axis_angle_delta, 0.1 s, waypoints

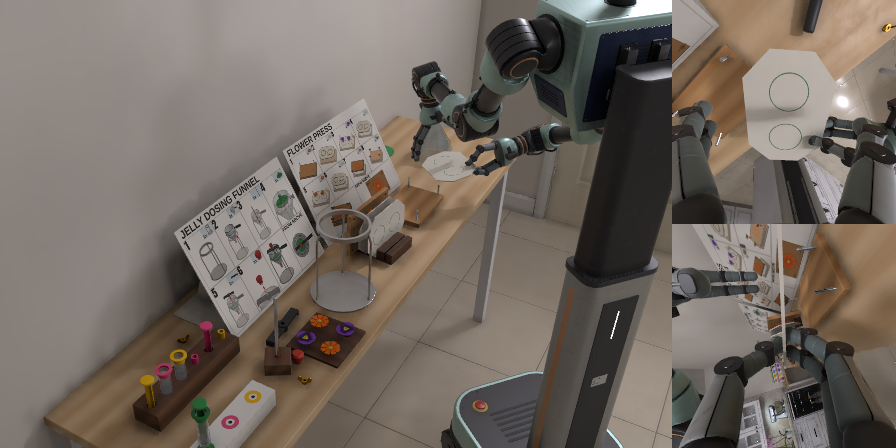R 475 51 135, 3 97 -23, -11 -23 -97, 0, tips 0 -7 145, 12 7 146, -12 7 147. L 547 120 169, -12 -21 -97, -4 -97 22, 126, tips 0 85 140, 12 -83 141, -12 -83 141. Base. Camera -1203 1132 1229, 77 -30 -56, -35 -93 1

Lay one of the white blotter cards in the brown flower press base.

right position: 1.2 0.3 0.2; rotation: -0.64 0.73 -0.24 1.1; gripper: 0.0; thumb: 0.0 2.0 -1.2; index: 0.0 -1.7 -0.9; middle: 0.0 -1.8 -0.9
left position: 0.0 -0.1 0.0; rotation: -0.74 -0.64 0.23 0.5; thumb: 0.0 0.0 0.0; index: 0.0 0.0 0.0; middle: 0.0 0.0 0.0
base: 0.0 0.0 0.0
